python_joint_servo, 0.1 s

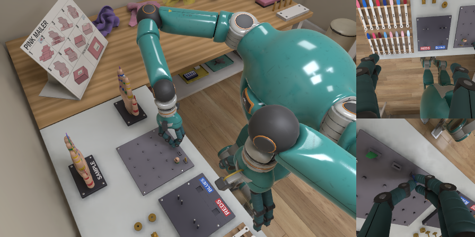R joints 107 63 -86 120 -88 65 125, 417 -87 34, -3 19 -98, -71 69 16, 0, tips 0 -7 146, 12 7 147, -12 6 147. L joints 127 87 -67 112 -61 107 -30, 411 255 302, 0 0 -100, 0 -100 0, 126, tips 0 75 145, 12 -74 147, -12 -74 147. Torso joints 401. Base. Camera 641 397 851, -28 -55 -79, -90 44 1
right.servo_j([1.866, 1.091, -1.507, 2.094, -1.541, 1.136, 2.175])
right.gripper.move(0.000)
right.move_thumb(0.000, -0.007, 0.146)
right.move_index(0.012, 0.007, 0.147)
right.move_middle(-0.012, 0.006, 0.147)
left.servo_j([2.209, 1.510, -1.172, 1.963, -1.068, 1.861, -0.521])
left.gripper.move(0.126)
left.move_thumb(0.000, 0.075, 0.145)
left.move_index(0.012, -0.074, 0.147)
left.move_middle(-0.012, -0.074, 0.147)
torso.move(0.401)
base.move(0.000, 0.000, 0.000)

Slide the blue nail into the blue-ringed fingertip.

right.servo_j([1.876, 1.097, -1.498, 2.098, -1.525, 1.147, 2.173])
right.move_thumb(0.000, 0.001, 0.142)
right.move_index(0.012, 0.000, 0.144)
right.move_middle(-0.012, -0.001, 0.144)
